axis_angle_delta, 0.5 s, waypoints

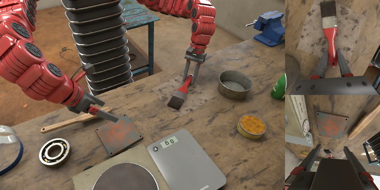R 619 -198 132, -5 55 -84, -99 -16 -5, 79. L 534 212 18, 17 -27 -95, -85 -53 0, 30. Camera 1035 -269 614, -63 30 -72, 46 89 -3

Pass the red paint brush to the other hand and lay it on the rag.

right position: 1.3 -1.5 0.6; rotation: 0.24 -0.36 -0.90 4.4; gripper: 6.0
left position: 0.0 -0.1 0.1; rotation: 0.25 0.75 -0.61 0.1; gripper: 5.2
